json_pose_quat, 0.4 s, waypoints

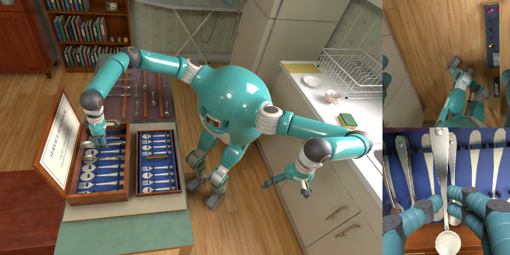R 628 -224 120, -1 1 -100, 65 76 0, 2, tips 0 -12 145, 12 7 146, -12 7 147. L 319 440 185, -1 0 -100, 57 -82 -1, 126, tips 0 75 145, 12 -74 147, -12 -74 147. Base. Camera 897 403 914, -56 -40 -73, -66 74 10
{"right": {"position": [0.628, -0.224, 0.120], "rotation": [0.008, -0.348, -0.937, -0.003], "gripper": 0.002, "thumb": [0.000, -0.012, 0.145], "index": [0.012, 0.007, 0.146], "middle": [-0.012, 0.007, 0.147]}, "left": {"position": [0.319, 0.440, 0.185], "rotation": [0.002, -0.954, -0.299, 0.005], "gripper": 0.126, "thumb": [0.000, 0.075, 0.145], "index": [0.012, -0.074, 0.147], "middle": [-0.012, -0.074, 0.147]}, "base": [0.000, 0.000, 0.000]}

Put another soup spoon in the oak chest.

{"right": {"position": [0.665, -0.182, 0.115], "rotation": [0.005, -0.349, -0.937, -0.003], "gripper": 0.000, "thumb": [0.000, 0.004, 0.138], "index": [0.012, -0.003, 0.142], "middle": [-0.012, -0.004, 0.141]}, "left": {"position": [0.319, 0.440, 0.186], "rotation": [0.001, -0.954, -0.300, 0.005]}}
